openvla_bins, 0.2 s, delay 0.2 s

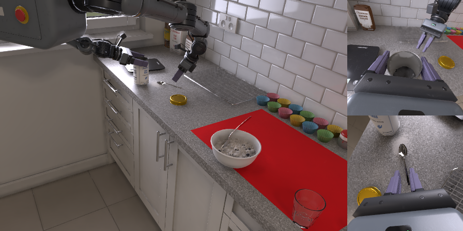R 14 -192 1535, -52 65 56, 31 -46 83, 26. L -153 -278 1525, 88 17 45, 30 55 -78, 80. Base. Camera 1581, 5 -86 -51

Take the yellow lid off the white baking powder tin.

128 128 128 128 128 128 70 128 130 129 133 127 129 192 128 128 128
